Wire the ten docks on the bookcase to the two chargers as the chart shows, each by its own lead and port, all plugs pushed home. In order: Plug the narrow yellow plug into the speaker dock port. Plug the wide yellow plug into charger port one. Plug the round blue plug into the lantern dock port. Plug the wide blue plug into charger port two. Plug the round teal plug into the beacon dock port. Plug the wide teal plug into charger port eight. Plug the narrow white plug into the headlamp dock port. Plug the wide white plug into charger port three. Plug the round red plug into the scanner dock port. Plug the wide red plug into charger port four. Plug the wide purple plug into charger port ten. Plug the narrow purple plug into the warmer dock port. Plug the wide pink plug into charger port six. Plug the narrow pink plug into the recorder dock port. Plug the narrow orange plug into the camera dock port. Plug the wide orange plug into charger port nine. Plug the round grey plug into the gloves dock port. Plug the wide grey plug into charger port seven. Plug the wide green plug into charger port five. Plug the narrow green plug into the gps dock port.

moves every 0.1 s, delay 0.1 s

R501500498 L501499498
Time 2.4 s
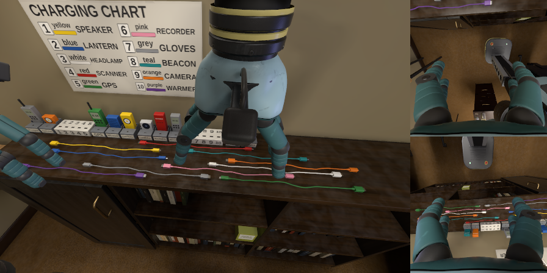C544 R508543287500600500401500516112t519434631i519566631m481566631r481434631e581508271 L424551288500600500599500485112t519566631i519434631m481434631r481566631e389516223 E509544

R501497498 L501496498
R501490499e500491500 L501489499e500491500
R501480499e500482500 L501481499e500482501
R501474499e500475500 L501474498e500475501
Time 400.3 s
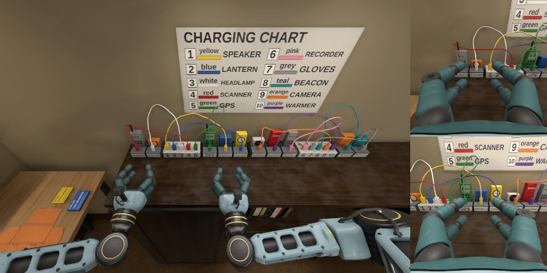C543 R524616328498499600600499502044t519469631i519530631m481530631r481470631e597593275 L446613328499501600600501501044t519530631i519470631m481470631r481531631e381582250 E500543

R547490485e538474473 L500497484501500500500
R528494491500501500500
hold
hold
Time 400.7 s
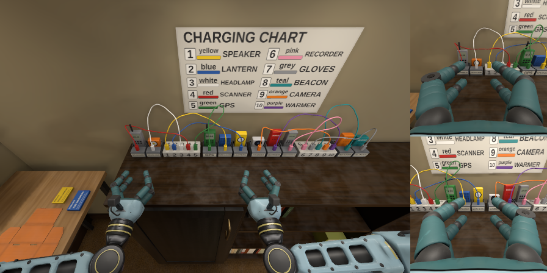C543 R541612323498500600600500502045t519469631i519530631m481530631r481470631e612583266 L446612322499500600600501501044t519530631i519470631m481470631r481531631e380581248 E500543

hold
hold
L501499498
hold
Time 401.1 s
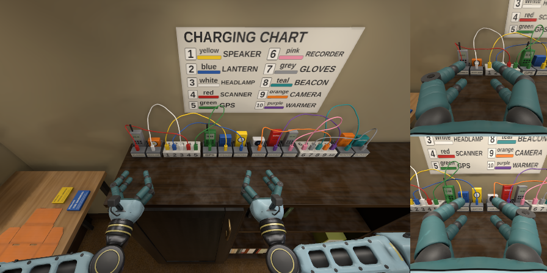C543 R542612323499500600600500501045t519469631i519530631m481530631r481470631e613583265 L446612322499500600600501501044t519530631i519470631m481470631r481531631e380581247 E500543

hold
hold
hold
hold
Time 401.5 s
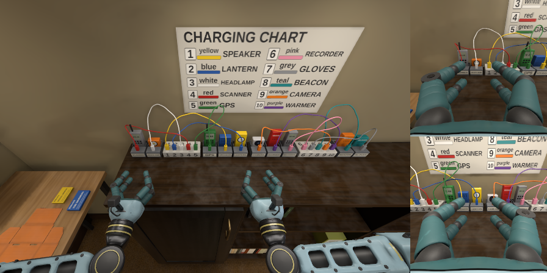C543 R542612323499500600600500501045t519469631i519530631m481530631r481470631e613583265 L446612322499500600600501501044t519530631i519470631m481470631r481531631e380581248 E500543

hold
hold
hold
hold
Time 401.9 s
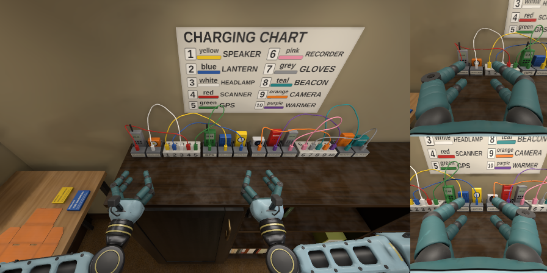C543 R542612323499500600600500501045t519469631i519530631m481530631r481470631e613583265 L446612322499500600600501501044t519530631i519470631m481470631r481531631e380581248 E500543

hold
hold
hold
hold
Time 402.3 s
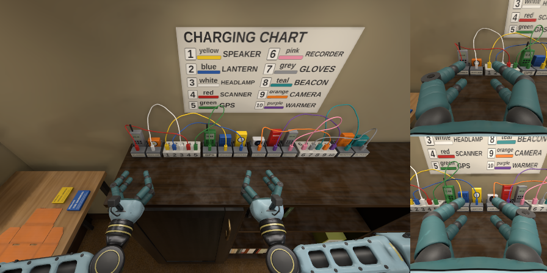C543 R542612323499500600600500501045t519469631i519530631m481530631r481470631e613583265 L446612322499500600600501501044t519530631i519470631m481470631r481531631e380581248 E500543

done
